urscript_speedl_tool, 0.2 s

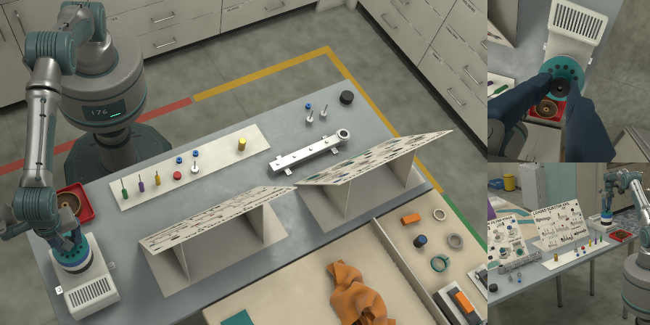R -360 1265 460, 0 100 0, -87 0 -49, 29. Base. Camera 1444, 8 86 50, 100 -9 0

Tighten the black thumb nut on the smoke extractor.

speedl(in_tool([-0.002, -0.001, 0.002, 0.02, 0.01, 0.02]), a=5)
rq_move(253)
set_base([0.000, 0.000, 0.00])
